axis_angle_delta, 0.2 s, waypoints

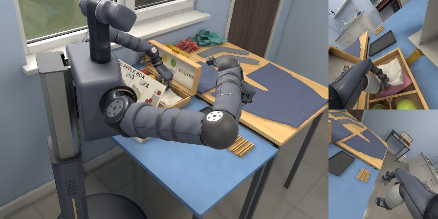R 508 -196 370, 0 0 -100, 97 24 0, 44, tips 15 18 125, 24 76 125, 6 76 125, -10 40 66, -21 39 60. L 478 396 71, 0 0 -100, -55 84 0, 0, tips 10 -36 124, 23 -45 124, 7 -51 126, -10 -43 56, -22 -42 51. Base. Camera -154 -977 1061, 34 72 -60, 92 -38 7

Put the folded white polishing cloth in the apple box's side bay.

right position: 0.0 0.0 0.0; gripper: 4.3; thumb: 0.0 0.0 0.0; index: 0.0 0.0 -0.1; middle: 0.0 0.0 0.0; ring: 0.0 0.0 0.0; little: 0.0 0.0 -0.1
left position: 0.0 0.1 -0.8; rotation: 0.00 0.01 -1.00 0.5; gripper: 0.0; thumb: 1.0 -4.1 -2.2; index: -0.6 1.5 -0.9; middle: -0.3 2.0 -1.2; ring: 0.0 0.0 0.0; little: 0.0 0.0 0.0
base: 0.0 0.0 0.0
